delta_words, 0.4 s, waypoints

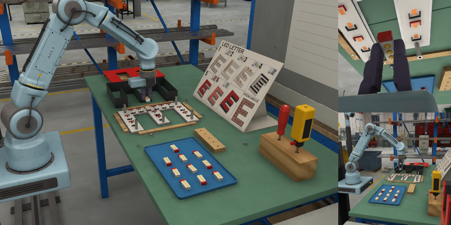R -82 525 1279, 1 100 0, 92 -1 38, 14. Base. Camera 622, 0 42 91, 100 -1 0

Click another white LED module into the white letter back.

R left 36 down 32 away 55 ccw 1 close 14 B500500500
